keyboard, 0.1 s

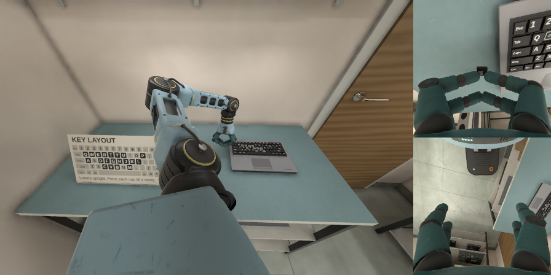R 230 140 -41, 0 100 0, -22 0 98, 112, tips 19 -66 131, 19 66 131, -19 66 131, -19 -66 131. L 86 518 497, -7 96 -27, 97 0 -23, 5, tips 19 10 109, 19 -11 109, -19 -6 108, -19 6 108. Base. Head 77 42. Camera 1375, 0 68 74, 100 0 0

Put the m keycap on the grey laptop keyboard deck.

L> d25 e10 x5
